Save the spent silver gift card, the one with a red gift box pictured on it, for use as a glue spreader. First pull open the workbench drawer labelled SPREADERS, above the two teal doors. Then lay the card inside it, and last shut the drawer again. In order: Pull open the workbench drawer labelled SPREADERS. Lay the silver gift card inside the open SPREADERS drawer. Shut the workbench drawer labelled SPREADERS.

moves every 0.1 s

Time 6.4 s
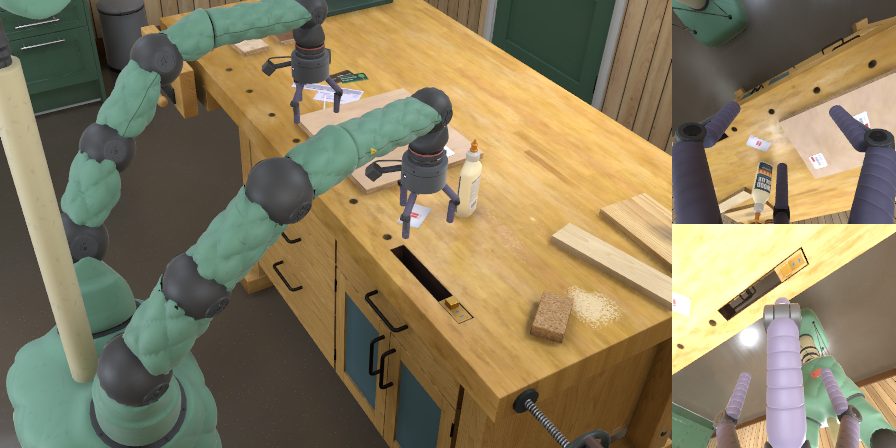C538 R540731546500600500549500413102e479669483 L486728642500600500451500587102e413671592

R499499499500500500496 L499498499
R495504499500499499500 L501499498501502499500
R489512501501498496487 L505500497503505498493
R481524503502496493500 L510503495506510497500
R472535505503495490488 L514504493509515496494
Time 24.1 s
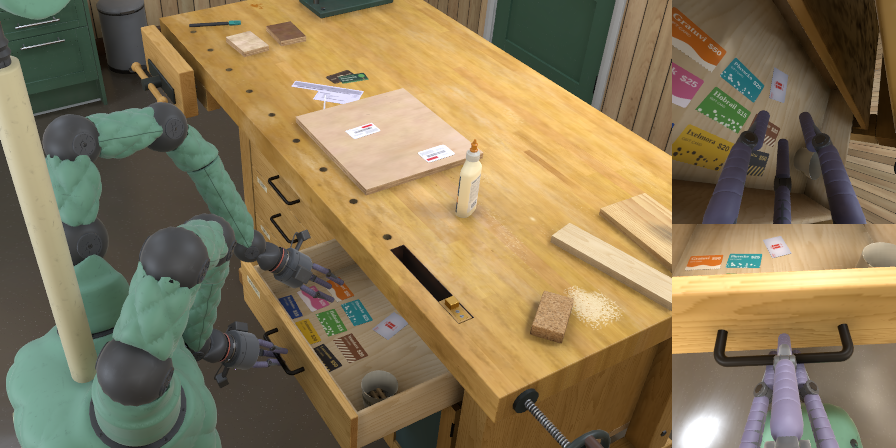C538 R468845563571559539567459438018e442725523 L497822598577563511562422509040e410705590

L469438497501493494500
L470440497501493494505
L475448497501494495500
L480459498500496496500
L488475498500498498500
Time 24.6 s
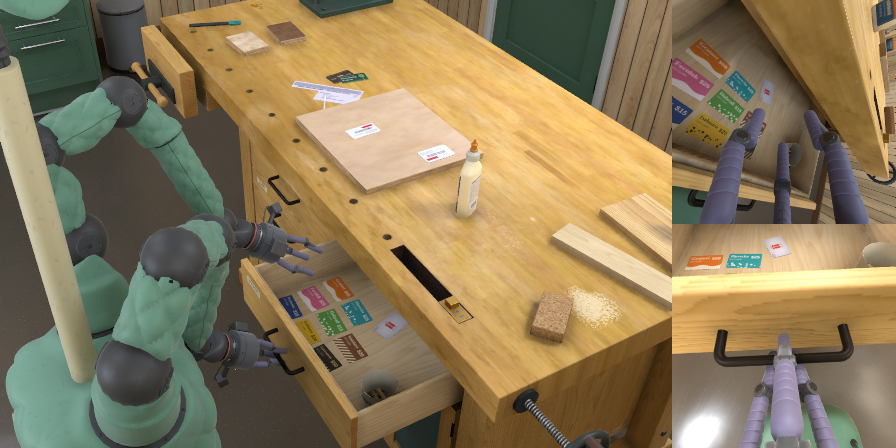C538 R468845563571559539567459438018e442725523 L485799597580557519555418513051e395687582

L494487499500499499500
hold
hold
hold
R502499503 L496490500500500500510
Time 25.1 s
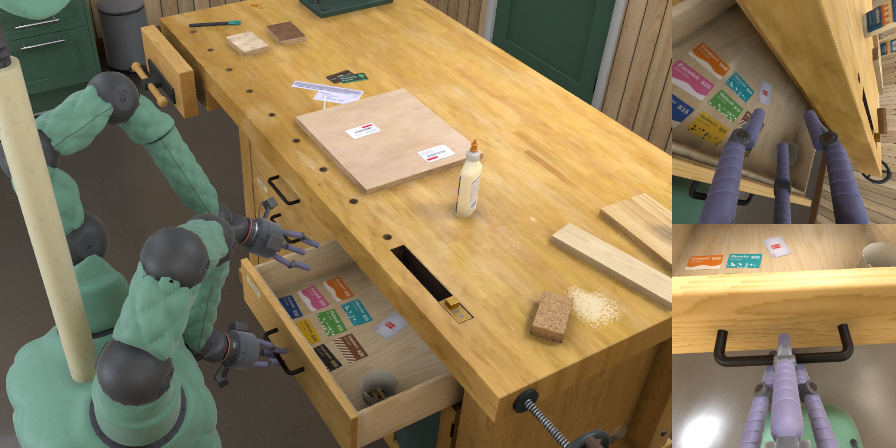C538 R468845563571559539567459438018e442725523 L483796597580556520555417514051e392685581

R511499508 L492482501500500500526
R525499515 L486471503
R541499524 L484466504500500500539
R554499532e541507498 L483463505
R560499535 L484463505500500500514
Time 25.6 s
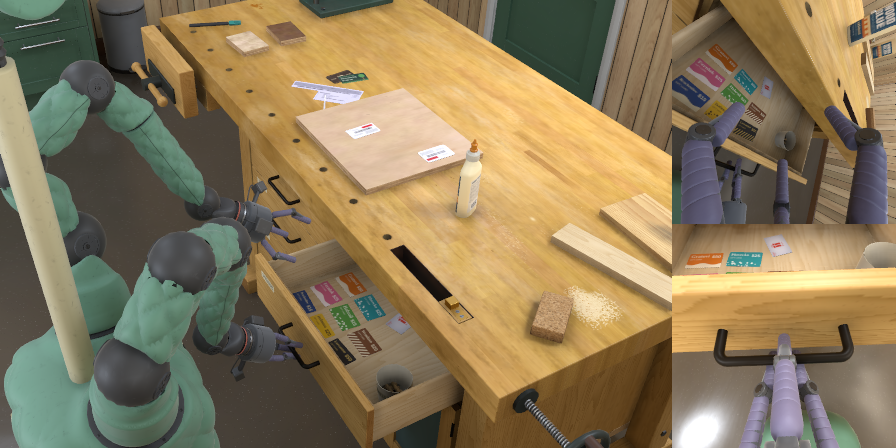C538 R476845567571559539568459439018e450726522 L478786598580556520554417514094e384677577

R562499536 L485467505
R562499536 L488474503
R561499536 L492484502
R561499535 L496492500
R562499535
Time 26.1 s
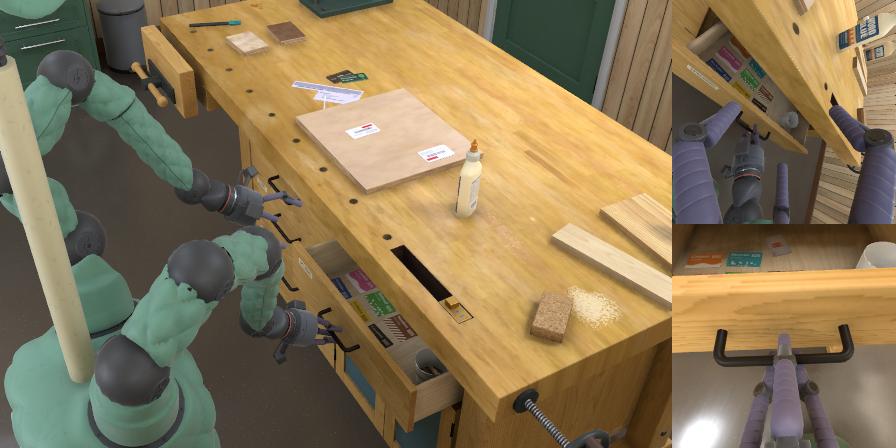C538 R502845582570559539568459439018e464730520 L473776600580556520554417514102e377670573

R562499535
R560498534
R556498532
R548498528
R540498523
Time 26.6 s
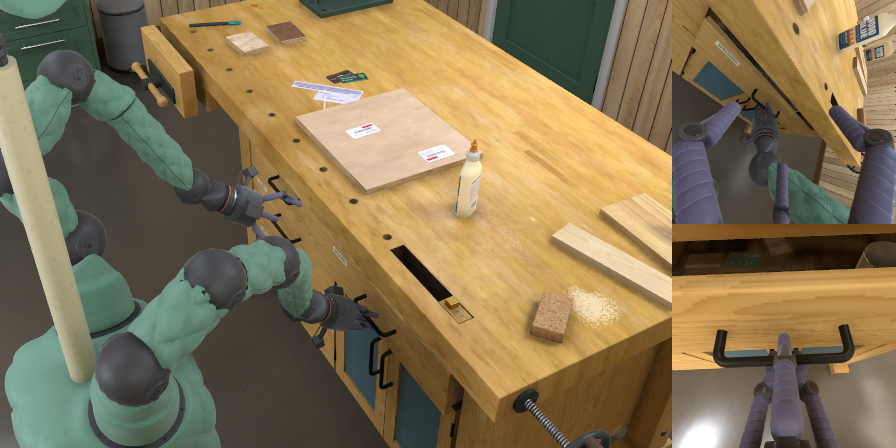C538 R522845593571559539568459439018e472737521 L473776600580556520554417514102e377670573

R529498517
R521498512
R516498509
R513498508
R511498506
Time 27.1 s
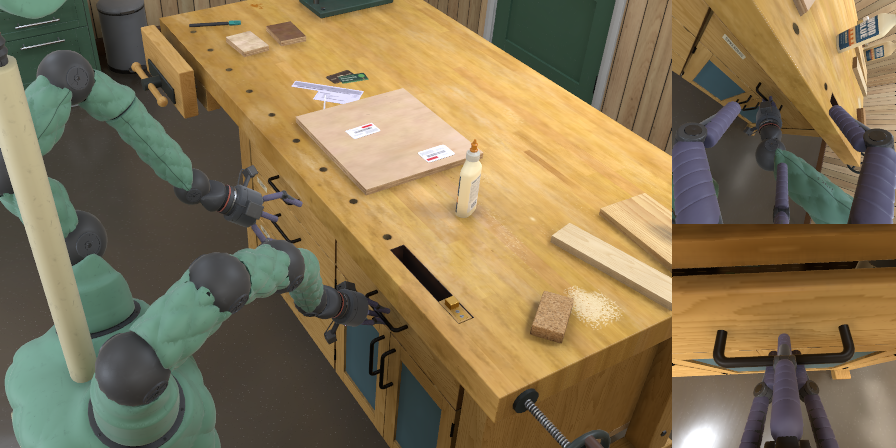C538 R529845597571559539568459439018e474740522 L473776600580556520554417514102e377670572

R508498504
R504498502
R500498500501500500518
R499498500
hold
hold
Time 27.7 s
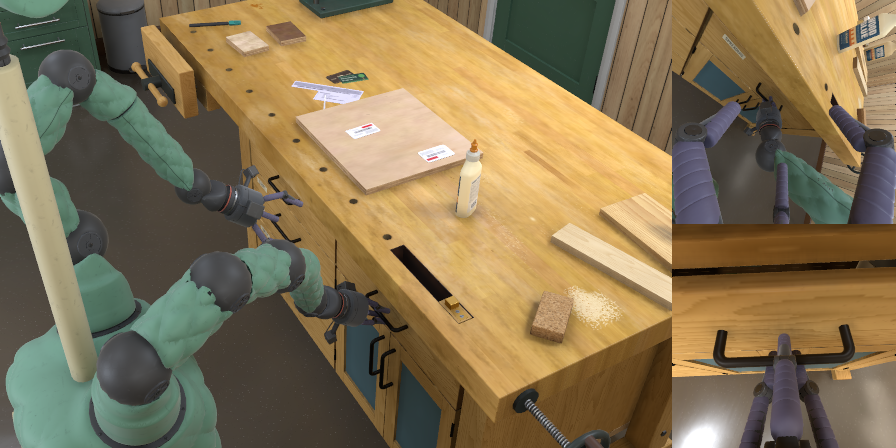C538 R529845597571559539568459439018e474739522 L473776600580556520554417514102e377670572

hold
hold
hold
hold
hold
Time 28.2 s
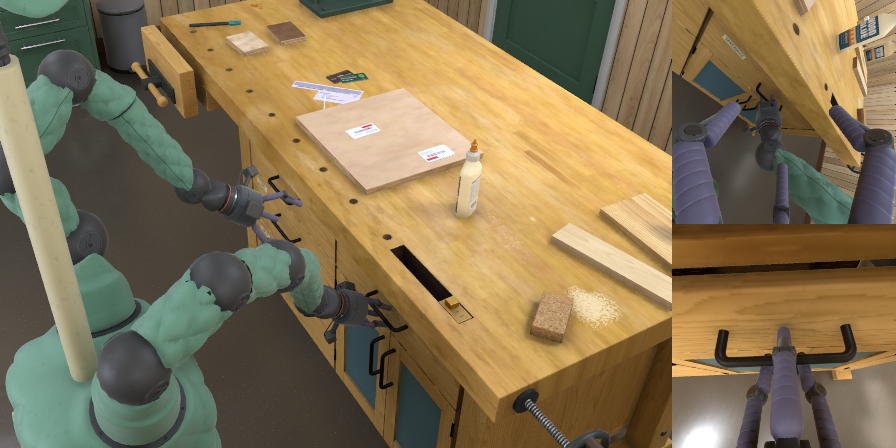C538 R529845597570559539568460439036e474739522 L473776600580556520554417514102e376670572

hold
R499497498
R494493495
R486487491500500499508
R474481485
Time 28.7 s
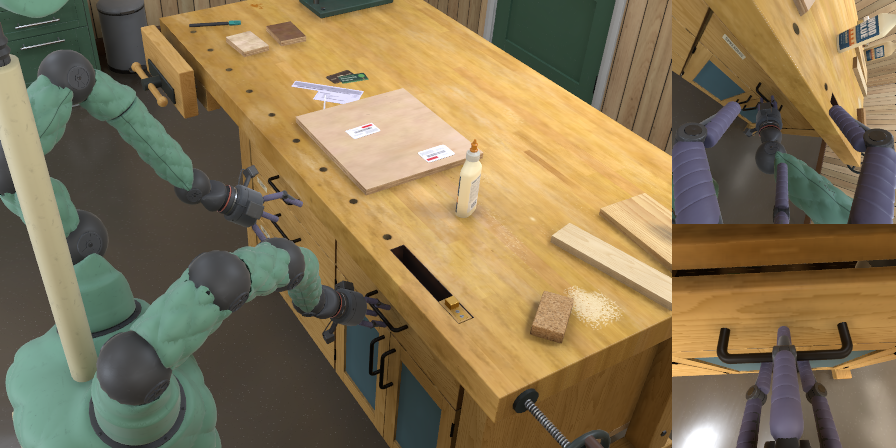C538 R527844596571559539568460439036e473737521 L473776600580556520554417514102e376670572

R465478480500500500532
R457481474
R452486472500501500540
R451491471500501500526
R453494473500501500523
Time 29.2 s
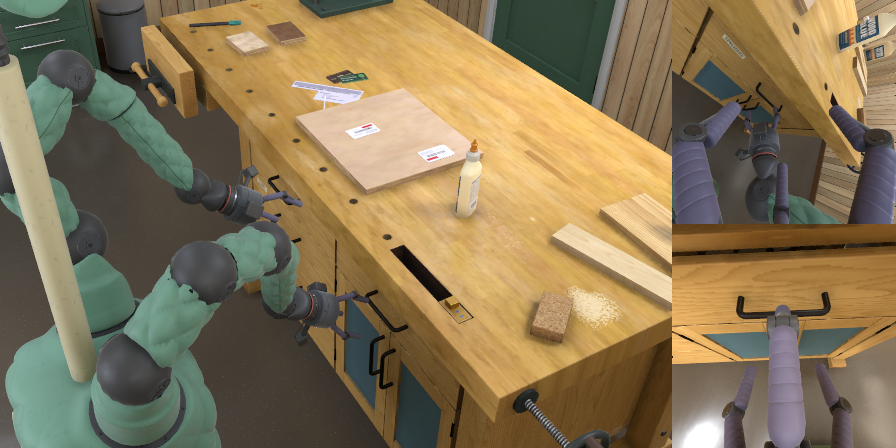C538 R510837587571559539568460439091e467725519 L473776600580556520554417514102e376670572

R462496478
R472497483
R484498490
hold
hold
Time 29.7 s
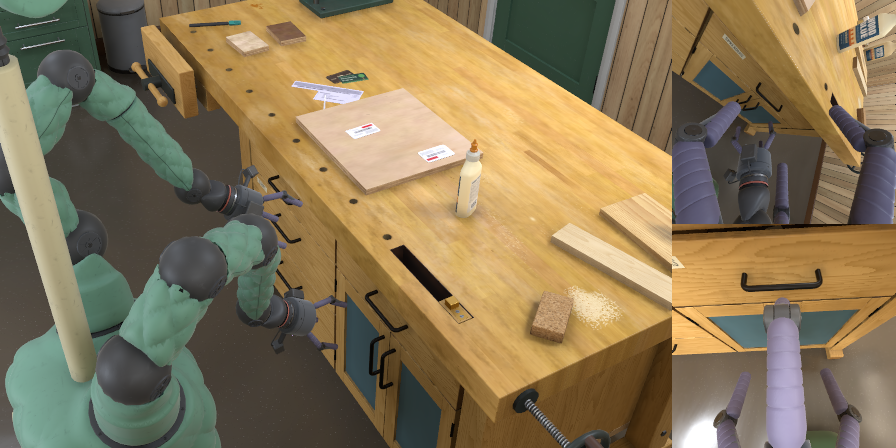C538 R499836580571559539567460438101e462722518 L473776600580556520554417514102e376670572

hold
hold
hold
hold
hold
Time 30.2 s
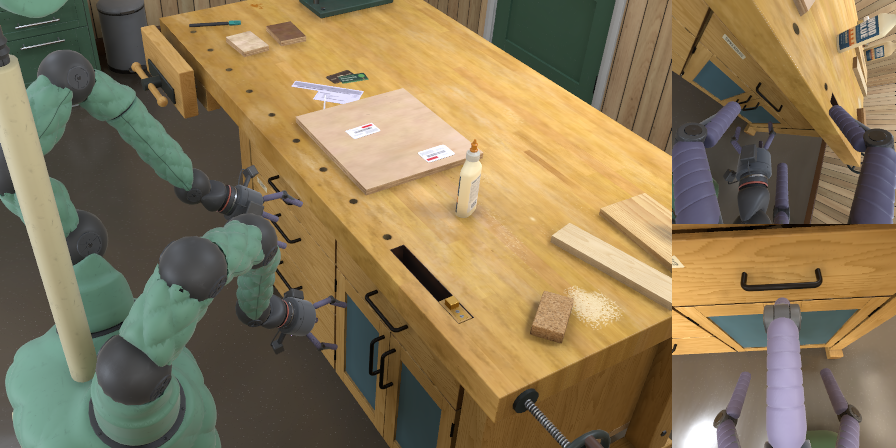C538 R499836580571559539567460438101e462722518 L473776600580556520554417514102e376670572

hold
hold
hold
hold
hold
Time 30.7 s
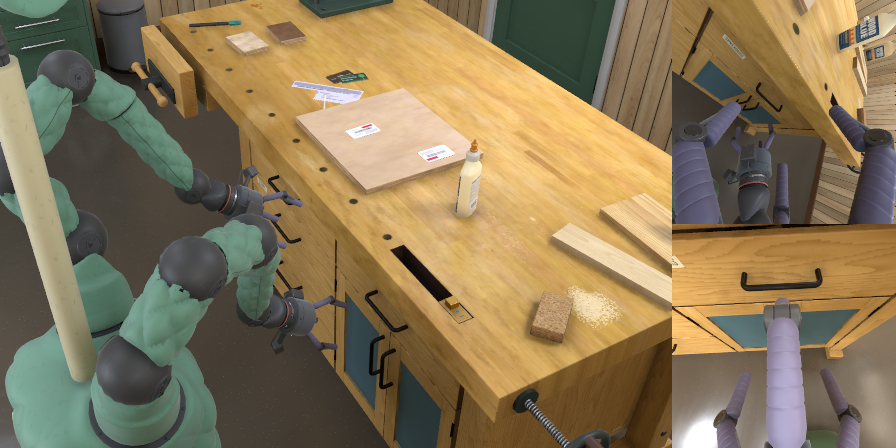C538 R499836580571559539567460438101e462722518 L473776600580556520554417514102e376670572

done
